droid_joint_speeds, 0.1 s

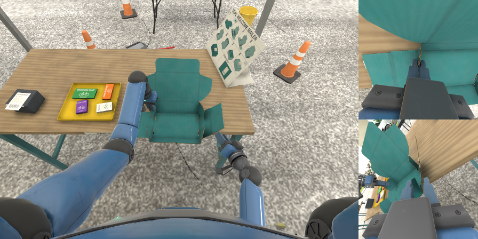R joints 10 -28 119 47 -34 -9, 457 -187 909, 89 26 -37, -3 -78 -62, 26. L joints -5 33 65 7 -93 -7, 645 140 867, 8 -13 -99, -22 -97 11, 6. Torso joints 697. Base. Head 0 57. Camera 99 0 1609, 54 0 -84, 0 -100 0

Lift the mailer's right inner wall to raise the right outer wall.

[-0.53, 0.35, 0.25, -1.21, -0.64, 1.11, 0.72, 0.00, 0.00, -0.01, 0.00, 0.00, 0.00, 1.00, 0.000, 0.000, 0.000, 0.00, 0.00, 0.00]
